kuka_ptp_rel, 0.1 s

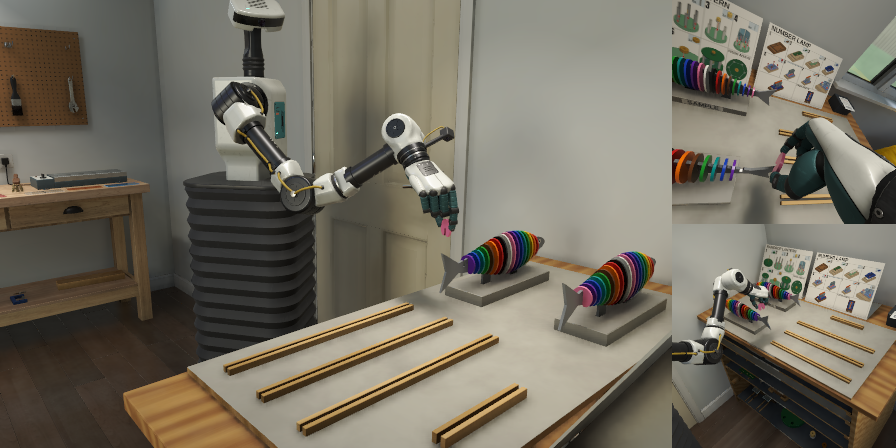R joints 40 17 83 -9 -89 51, 599 -420 198, 19 9 -98, 55 -84 3, 18, tips 15 24 124, 15 69 125, 6 44 62, -10 42 56, -22 42 51. Torso joints 414. Base. Camera 653 -1526 439, -25 94 -22, 97 26 -1

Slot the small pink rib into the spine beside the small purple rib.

PTP_REL {A1 0.17, A2 -0.42, A3 -1.80, A4 2.52, A5 3.35, A6 -4.44}
GRIP(2.4)
